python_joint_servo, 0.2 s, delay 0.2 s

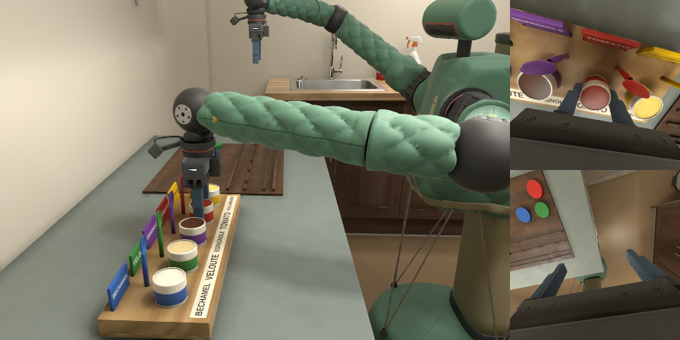R joints 133 46 -109 103 -60 97 -127, 703 -231 294, 0 0 -100, 0 -100 0, 110. L joints 111 69 -105 93 97 -93 23, 768 574 58, 0 0 -100, 0 -100 0, 50. Torso joints 476. Base. Camera 595 1368 429, 7 -94 -34, -100 -7 -1
right.servo_j([2.316, 0.808, -1.896, 1.789, -1.040, 1.691, -2.211])
right.gripper.move(0.110)
left.servo_j([1.930, 1.204, -1.836, 1.622, 1.697, -1.628, 0.407])
left.gripper.move(0.050)
torso.move(0.476)
base.move(0.000, 0.000, 0.000)

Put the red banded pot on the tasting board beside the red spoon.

left.servo_j([1.929, 1.206, -1.835, 1.625, 1.693, -1.622, 0.407])
left.gripper.move(0.065)
